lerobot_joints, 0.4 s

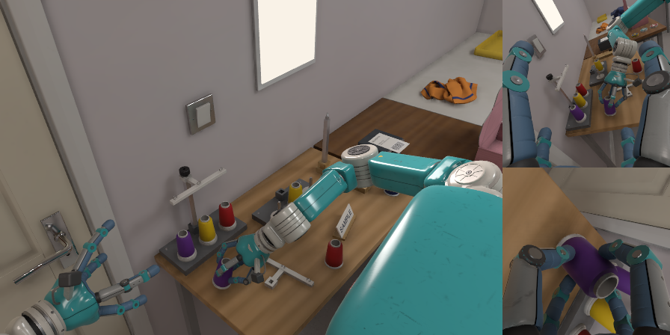R joints 65 35 -70 114 -148 65 -77, 482 1 61, 57 44 -69, 82 -25 51, 38, tips 0 -25 123, 26 0 122, 0 27 123, -25 0 122. L joints 41 39 13 96 -62 89 -110, 462 245 324, 5 -99 -11, -94 -9 33, 126, tips 0 73 123, 73 0 123, 0 -73 123, -73 0 123. Torso joints 386. Base. Camera 5 450 821, 53 -62 -58, -79 -61 -5
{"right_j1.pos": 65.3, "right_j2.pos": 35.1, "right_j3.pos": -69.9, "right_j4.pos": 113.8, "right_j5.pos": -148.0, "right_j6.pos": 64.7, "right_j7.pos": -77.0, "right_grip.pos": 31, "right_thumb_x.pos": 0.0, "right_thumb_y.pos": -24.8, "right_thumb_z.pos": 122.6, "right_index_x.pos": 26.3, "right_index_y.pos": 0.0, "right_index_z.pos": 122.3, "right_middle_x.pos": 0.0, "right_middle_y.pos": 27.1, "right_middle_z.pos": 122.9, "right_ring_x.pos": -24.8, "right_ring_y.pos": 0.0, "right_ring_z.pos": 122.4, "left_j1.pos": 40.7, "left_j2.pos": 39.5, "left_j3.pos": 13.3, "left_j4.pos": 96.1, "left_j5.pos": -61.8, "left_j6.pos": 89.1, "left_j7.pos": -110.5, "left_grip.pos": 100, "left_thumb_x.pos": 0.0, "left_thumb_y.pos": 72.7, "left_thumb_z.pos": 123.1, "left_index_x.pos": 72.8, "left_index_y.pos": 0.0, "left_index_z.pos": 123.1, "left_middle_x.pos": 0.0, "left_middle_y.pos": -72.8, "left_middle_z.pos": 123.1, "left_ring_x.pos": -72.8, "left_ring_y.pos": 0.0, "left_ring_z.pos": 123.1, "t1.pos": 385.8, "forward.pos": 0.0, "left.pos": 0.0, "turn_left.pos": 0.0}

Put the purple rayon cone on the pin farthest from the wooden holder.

{"right_j1.pos": 66.6, "right_j2.pos": 44.5, "right_j3.pos": -63.8, "right_j4.pos": 121.5, "right_j5.pos": -140.7, "right_j6.pos": 75.6, "right_j7.pos": -69.8, "right_grip.pos": 19, "right_thumb_x.pos": 0.0, "right_thumb_y.pos": -19.1, "right_thumb_z.pos": 120.5, "right_index_x.pos": 15.8, "right_index_y.pos": 0.0, "right_index_z.pos": 118.7, "right_middle_x.pos": 0.0, "right_middle_y.pos": 14.8, "right_middle_z.pos": 118.7, "right_ring_x.pos": -16.3, "right_ring_y.pos": 0.5, "right_ring_z.pos": 119.1, "left_j1.pos": 40.7, "left_j2.pos": 39.5, "left_j3.pos": 13.3, "left_j4.pos": 96.2, "left_j5.pos": -61.8, "left_j6.pos": 89.1, "left_j7.pos": -110.5, "left_grip.pos": 100, "left_thumb_x.pos": 0.0, "left_thumb_y.pos": 72.7, "left_thumb_z.pos": 123.1, "left_index_x.pos": 72.8, "left_index_y.pos": 0.0, "left_index_z.pos": 123.1, "left_middle_x.pos": 0.0, "left_middle_y.pos": -72.8, "left_middle_z.pos": 123.1, "left_ring_x.pos": -72.8, "left_ring_y.pos": 0.0, "left_ring_z.pos": 123.1, "t1.pos": 385.8, "forward.pos": 0.0, "left.pos": 0.0, "turn_left.pos": 0.0}
